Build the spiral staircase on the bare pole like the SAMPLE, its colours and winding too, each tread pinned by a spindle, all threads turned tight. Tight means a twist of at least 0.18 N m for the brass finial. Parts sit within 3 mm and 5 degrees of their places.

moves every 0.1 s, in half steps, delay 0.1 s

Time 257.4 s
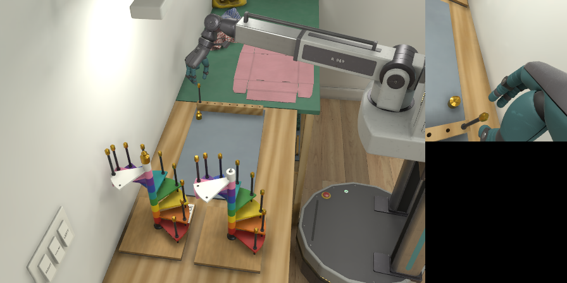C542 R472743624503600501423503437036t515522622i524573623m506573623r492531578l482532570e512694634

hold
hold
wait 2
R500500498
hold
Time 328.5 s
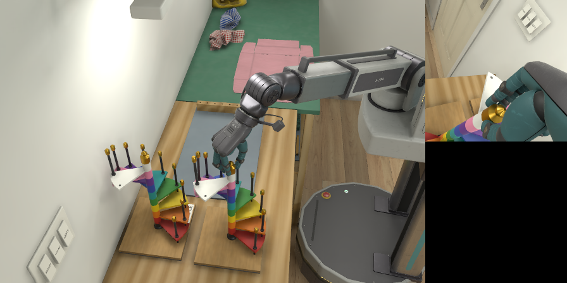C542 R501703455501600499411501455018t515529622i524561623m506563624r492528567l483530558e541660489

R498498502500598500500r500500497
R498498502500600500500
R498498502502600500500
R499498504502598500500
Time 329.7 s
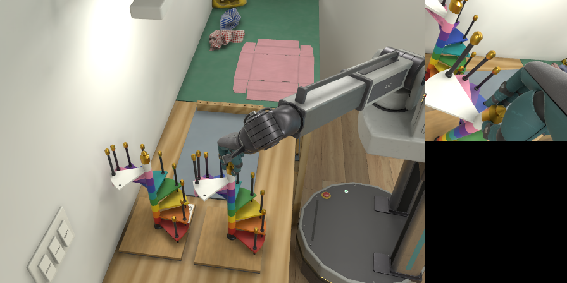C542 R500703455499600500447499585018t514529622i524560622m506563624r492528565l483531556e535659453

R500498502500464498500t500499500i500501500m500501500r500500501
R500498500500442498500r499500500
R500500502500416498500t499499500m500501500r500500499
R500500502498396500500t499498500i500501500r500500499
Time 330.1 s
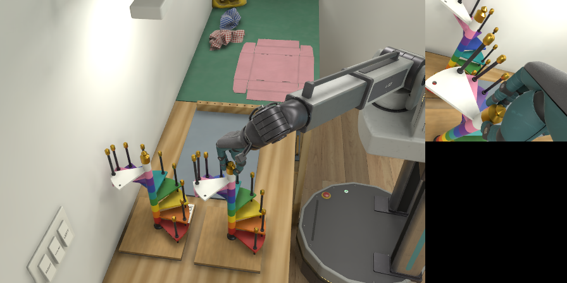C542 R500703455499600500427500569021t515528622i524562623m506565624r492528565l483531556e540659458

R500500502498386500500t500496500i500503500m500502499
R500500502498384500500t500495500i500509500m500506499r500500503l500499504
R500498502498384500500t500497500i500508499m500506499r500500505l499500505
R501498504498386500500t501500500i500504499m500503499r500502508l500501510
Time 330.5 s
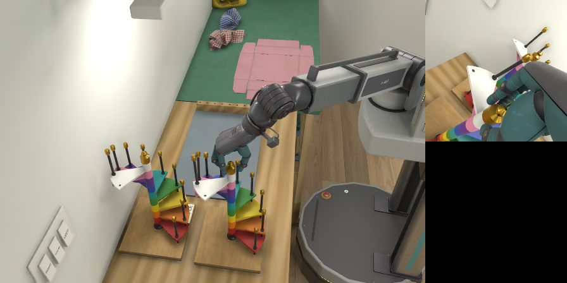C542 R501703455501600500401501484030t514523622i524568624m506569623r492528567l483531558e545660478

R499498504498386500500t501502500r500502506l500501508
R497498505498384498500l500501503
R499500504498384498500t500501500r499501503l500501502
R499498504496388499500r499501503l500501502
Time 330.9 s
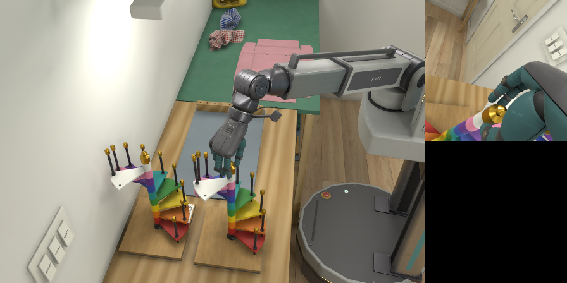C542 R501703455501600501448502415031t515525622i524570622m506570622r492530574l482532566e534660493

R499498504498408498500
R497498505498434498500r500501502l500501502
R498498502498464498500l500500502
hold
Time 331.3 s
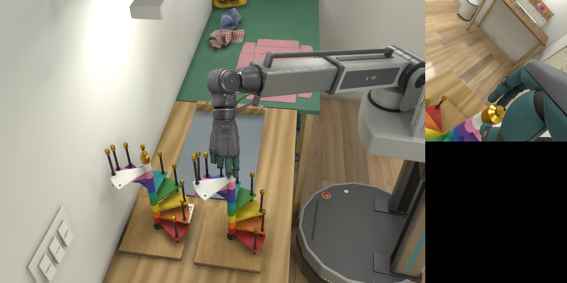C542 R501703455500600500505500400031t515525622i524570622m506570622r491531578l482533568e518659496

R499500504
Rl500500501
Rt500501500i500502500m501499500l500500502
Rt500505500i500498500m501496500
Ri500498500
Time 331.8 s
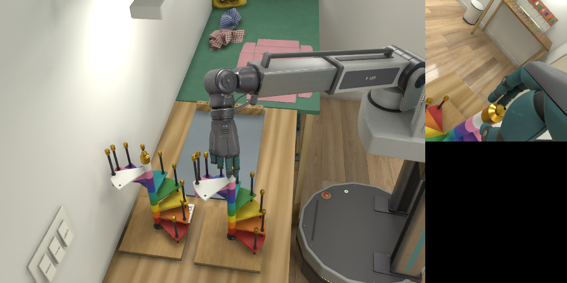C542 R501703456501600500507500400031t515525622i524570622m506570622r491532578l482532569e516660496

Rt500504500m500496500
Rt500504500m500496500
Rt500499500i500499500m500496500
Rm500501500
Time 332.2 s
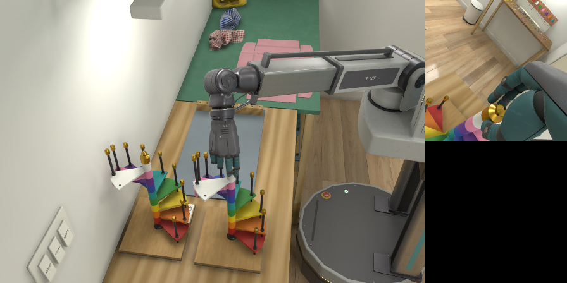C542 R501703456501600500507500400023t515529622i524568622m507565623r491532579l482532570e516660496

Ri500499501
Ri500499501
Ri500497500
Ri500494499
Ri500493499
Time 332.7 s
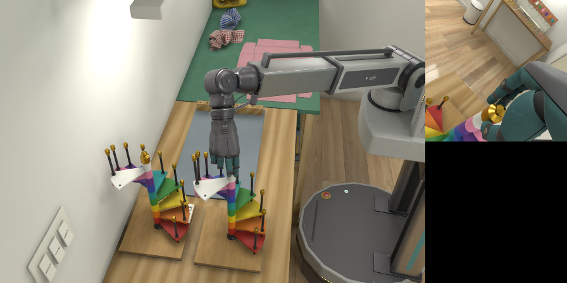C542 R501703455501600500507500400024t515528622i524567623m507567623r491532579l482532570e516660496

Ri500496500
Ri500501500
Rt500505499i499500500m499498500r500499498l501500499
Rt500506498m499498499r500499496l501499497
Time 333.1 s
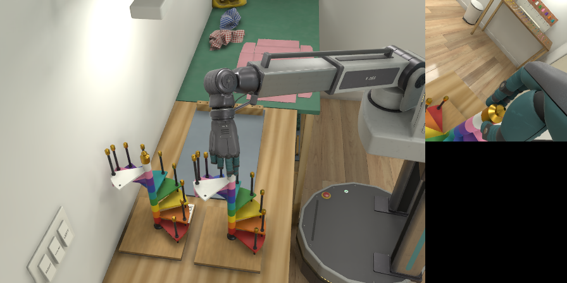C542 R501703455501600500507500400022t515528622i524562623m507567623r491532579l482532570e516660496

R498500502500504500500t500506498i500498499m500497499l501499496
R498500500500528500500t501505499r500499496l501499496
R498498500500554500500t501505499r500499496l501500497
R498498502500576500500t501507499i499498500m500497500r500499496l501500497
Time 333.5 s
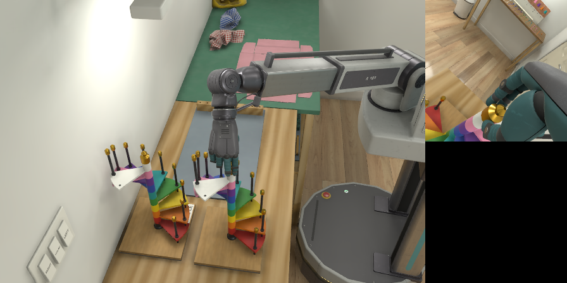C542 R501703455501600500493500400020t515529622i524562622m506565622r491530574l483531566e518660496

R498498502500590500500t502509498i499497500m500497499r500499496l501500497
R498498500500596500500t503509497i499496499m500496499r500499496l501500496
R498500500500598500500t503510497i499495499r500499496l501500496
R498500502500600502500t504512497i499495499m499495499r500499496l501500497
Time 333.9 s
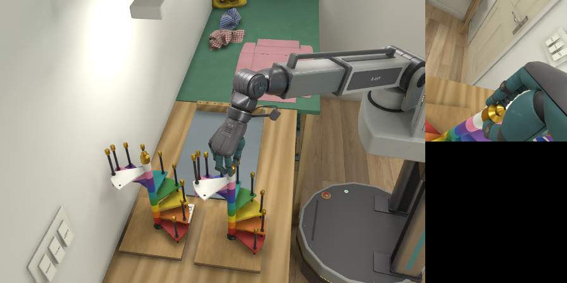C542 R501703455502600500440501420019t513530622i524562623m507565622r492529571l483531562e533660494

R497498503500600502500r500499496l501500497
R497498503500598502500t505511497m499495498r500500496
R497500503500598502500i498494499m500495498
R497498503500598502500
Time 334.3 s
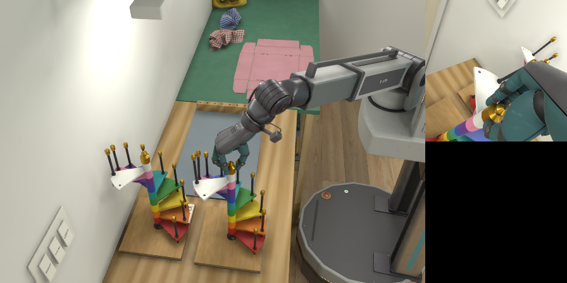C542 R501703455501600499401501490018t513530622i524562623m506564623r492528566l483531557e545660482

R497498503502600500500t506511496r500500497
R497498503502600500500
R497498505502596500500
R497498505502582500500
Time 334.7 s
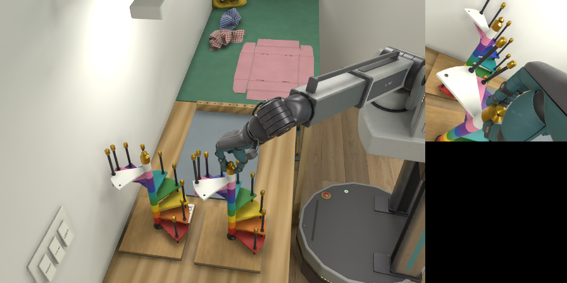C542 R500703455499600498419500559018t513530622i524562623m506564622r492528565l483531557e543659463

R497498503502562500500
R498498502502536500500
hold
hold
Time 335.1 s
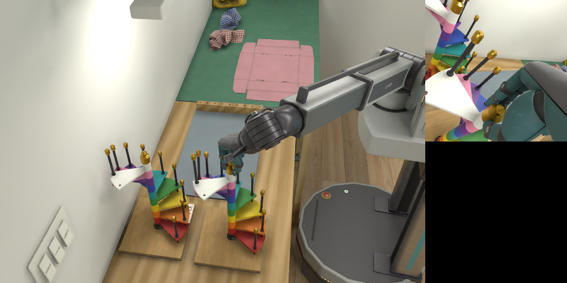C542 R500703455498600500447499585018t514530621i523562623m506564622r492528565l483531557e536659453

hold
R498498502500494498500t505510498i499496499m500497499
R498498502500486498500t502504499i500498499m500499499r500500499
R498498502500466500500t500499500i500501500m500501500r500500501l499500500
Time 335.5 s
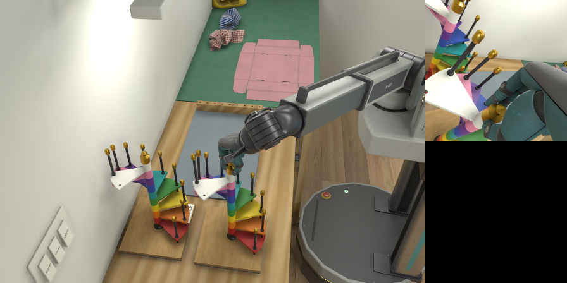C542 R500703455499600500444500583018t514530622i524562623m506564623r492528565l483531557e536659453

R498498502500442500500r499500500l499500500
R498500502498416500500t499499500i500501500m500501500r500500499l501500500
R498500502498396500500t499499500i500501500r500500499l501500500
R501500504500388500500t499497500i500503500m500503500
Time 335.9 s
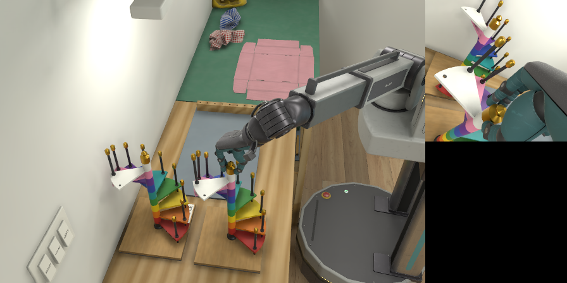C542 R500703455500600499411500546022t514528622i524564623m506566623r492528565l483531556e542659462

R501500504500386500500t499496499i500504500m500504500
R501500504498386500500t500497500i500504500m500503500r500500501l500500502
R499498504496386501500t501499500i500504500r500500503l500499505
R499498504498386498500r499502507l499501507
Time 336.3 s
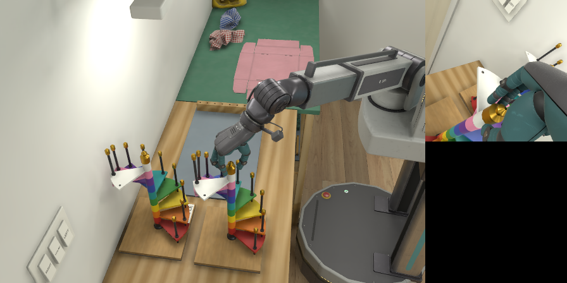C542 R501703455501600501407501463029t513524622i524568623m506569623r492528566l483531557e544660483

R499498504498386498500m500501500r499502507l500500508
R498500502498384498500l500502508
R499500504498388498500t501500500r500501503l500501505
R499498504498408498500r500501503l500502504
